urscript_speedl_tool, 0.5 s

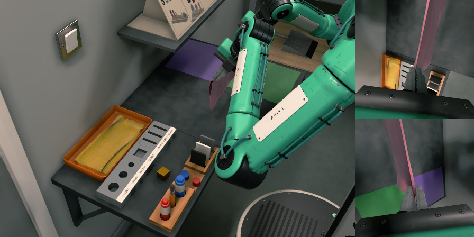R 231 714 1109, -41 88 22, -78 -47 41, 8. L 140 712 937, -41 88 24, 77 47 -42, 2. Base. Camera 947, 1 69 72, 100 -2 0

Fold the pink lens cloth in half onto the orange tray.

speedl(in_tool([0.000, 0.005, -0.016, -0.04, -0.01, -0.01]), a=5) # right
rq_move(239) # right
speedl(in_tool([0.000, -0.005, -0.015, 0.04, -0.01, -0.01]), a=5) # left
rq_move(254) # left
set_base([0.000, 0.000, 0.000])
